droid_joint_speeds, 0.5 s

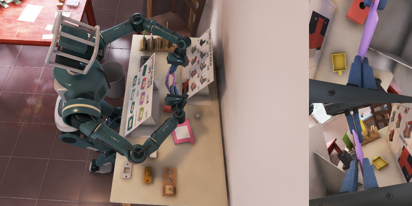R joints 67 35 -74 82 -30 48 -67, 516 13 165, -4 99 -15, 96 0 -27, 11. L joints 103 24 -101 66 121 -96 -47, 520 122 177, -26 -17 -95, -96 0 27, 2. Torso joints 309. Base. Camera 335 -819 1354, 5 53 -85, 100 -7 2

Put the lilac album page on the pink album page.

[0.00, -0.06, -0.01, -0.02, -0.02, -0.04, 0.01, 0.90, 0.00, 0.00, 0.00, 0.00, 0.00, 0.00, 0.00, 1.00, 0.000, 0.000, 0.000, 0.000]
